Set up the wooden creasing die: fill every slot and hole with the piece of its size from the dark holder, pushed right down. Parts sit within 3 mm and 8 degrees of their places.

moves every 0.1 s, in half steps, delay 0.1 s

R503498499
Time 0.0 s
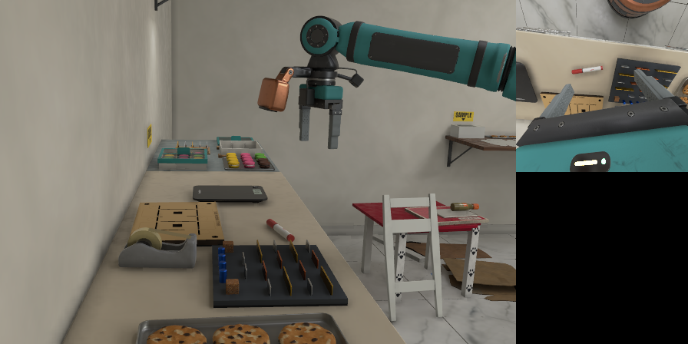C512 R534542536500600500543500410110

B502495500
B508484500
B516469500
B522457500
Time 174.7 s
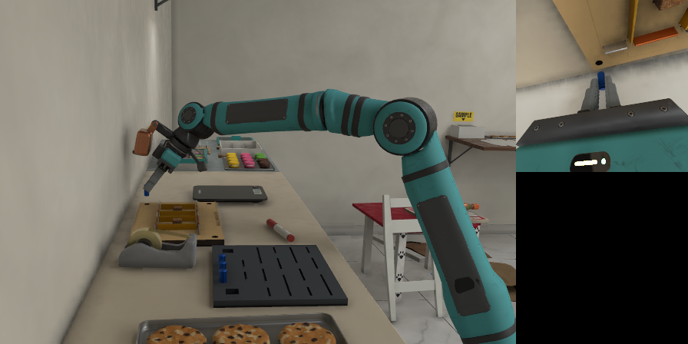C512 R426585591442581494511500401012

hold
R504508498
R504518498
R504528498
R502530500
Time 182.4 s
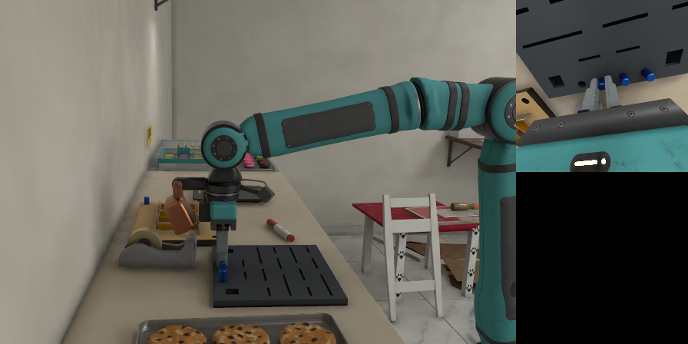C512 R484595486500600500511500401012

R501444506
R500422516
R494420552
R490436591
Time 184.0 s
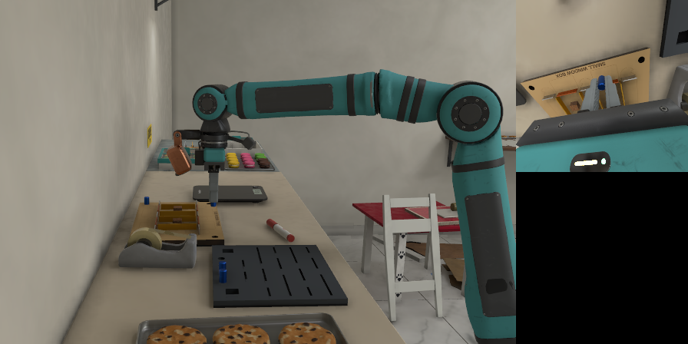C512 R475580552500600499511499401012

R482498651
R480498651
R480500649
R481504641
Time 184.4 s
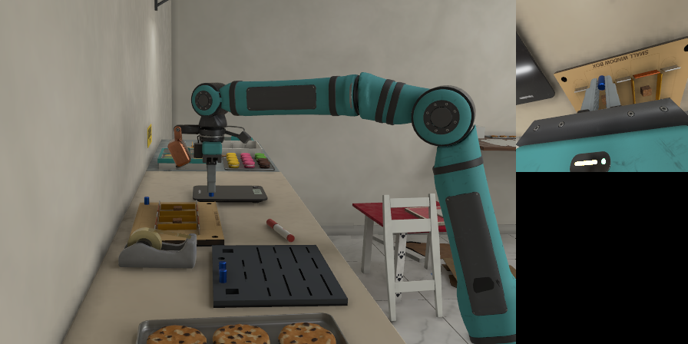C512 R471580575500600499511499401012

R485514621
R490524597
R495528562
R499526532
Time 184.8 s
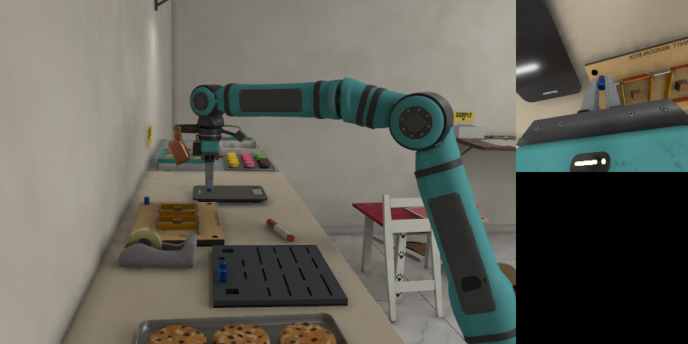C512 R468583594500600499511499401012

R501518512
R502510502
hold
hold
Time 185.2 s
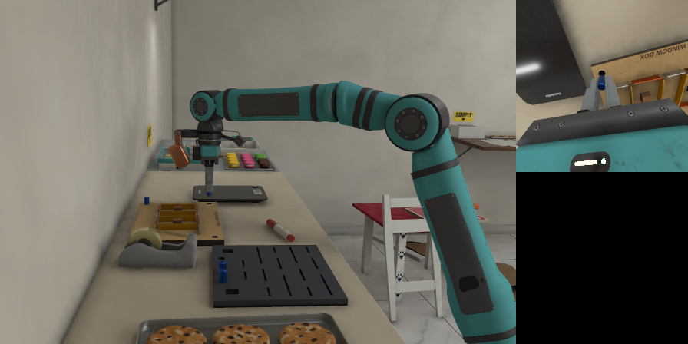C512 R468586596500600500511500401012

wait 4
R504496498
hold
hold
R502506498
R502516498
R502526498
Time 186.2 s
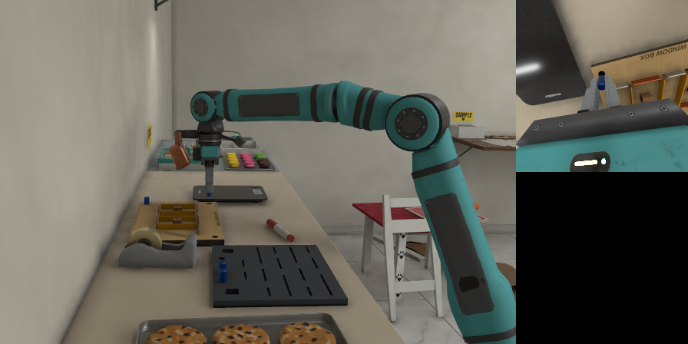C512 R468587596500600500511500401012

R502530498
R502530498
R502530500
R502528500
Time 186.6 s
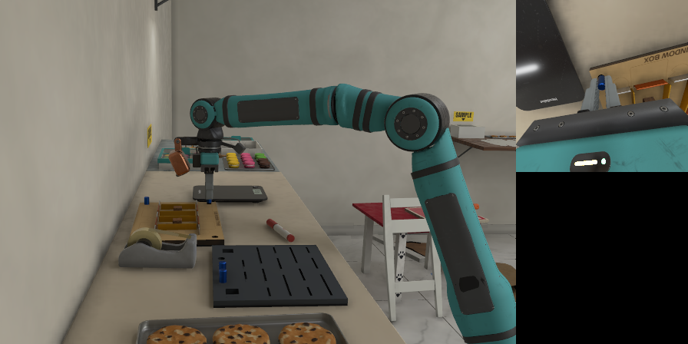C512 R468592596500600500511500401012

R504528498
R502530498
R502534498
hold
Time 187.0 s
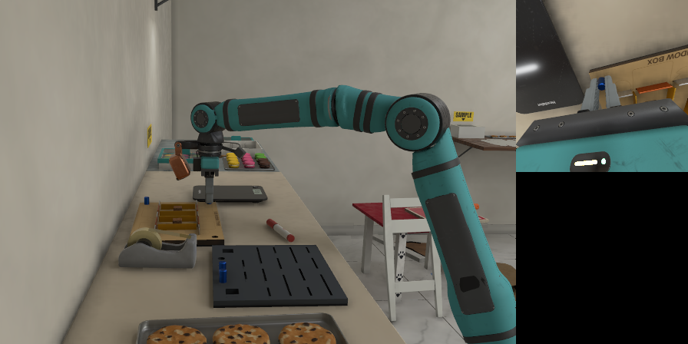C512 R468594596499600500511500401012

hold
R502508498
R502496498
R502492498
hold
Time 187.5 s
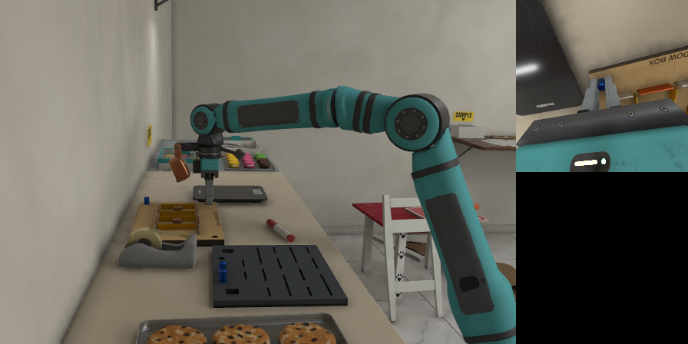C512 R468595596500600500511500401012

hold
hold
R502492498500500502515
hold
hold
